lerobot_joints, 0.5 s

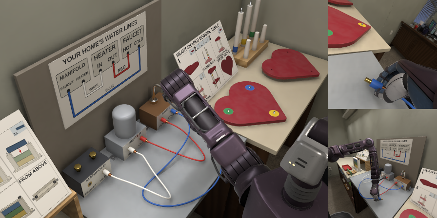R joints -32 114 -86 111 135 -12 167, -99 -509 40, -7 -23 -97, -89 45 -5, 11, tips 13 28 104, 20 53 105, 5 51 105, -8 35 47, -18 35 43. Torso joints 590. Base. Camera 493 279 1056, -31 -70 -65, -92 40 0
{"j1.pos": -31.6, "j2.pos": 114.3, "j3.pos": -85.6, "j4.pos": 110.9, "j5.pos": 134.9, "j6.pos": -12.0, "j7.pos": 167.4, "grip.pos": 14, "thumb_x.pos": 12.5, "thumb_y.pos": 28.4, "thumb_z.pos": 104.3, "index_x.pos": 20.1, "index_y.pos": 52.9, "index_z.pos": 105.4, "middle_x.pos": 4.7, "middle_y.pos": 51.3, "middle_z.pos": 104.8, "ring_x.pos": -8.4, "ring_y.pos": 34.9, "ring_z.pos": 47.1, "little_x.pos": -18.2, "little_y.pos": 34.8, "little_z.pos": 42.7, "t1.pos": 589.7, "forward.pos": 0.0, "left.pos": 0.0, "turn_left.pos": 0.0}

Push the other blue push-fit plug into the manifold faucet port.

{"j1.pos": -41.6, "j2.pos": 132.0, "j3.pos": -76.8, "j4.pos": 135.3, "j5.pos": 137.7, "j6.pos": 12.8, "j7.pos": 161.1, "grip.pos": 0, "thumb_x.pos": 15.5, "thumb_y.pos": 51.4, "thumb_z.pos": 94.3, "index_x.pos": 18.2, "index_y.pos": 39.9, "index_z.pos": 101.5, "middle_x.pos": 4.7, "middle_y.pos": 41.3, "middle_z.pos": 99.8, "ring_x.pos": -8.6, "ring_y.pos": 35.5, "ring_z.pos": 47.4, "little_x.pos": -17.9, "little_y.pos": 34.9, "little_z.pos": 42.5, "t1.pos": 589.8, "forward.pos": 0.0, "left.pos": 0.0, "turn_left.pos": 0.0}
